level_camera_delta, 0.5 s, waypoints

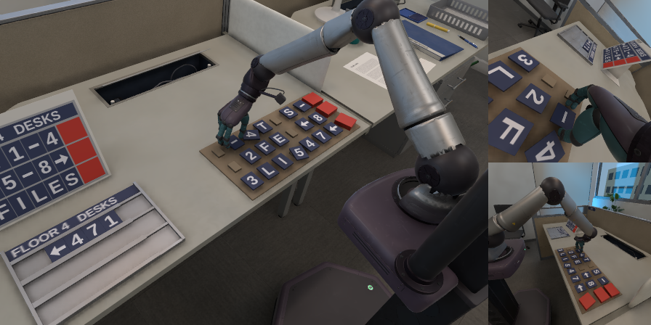R 44 765 830, 0 100 -1, -72 0 -69, 48, tips 15 15 124, 23 78 125, 7 78 125, -10 40 66, -21 39 59. Base. Camera 794, 7 72 69, 99 -10 0

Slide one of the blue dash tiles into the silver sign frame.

R500504500500500500491t500505500i500495500m499495500r500500499l500500500 B500500500
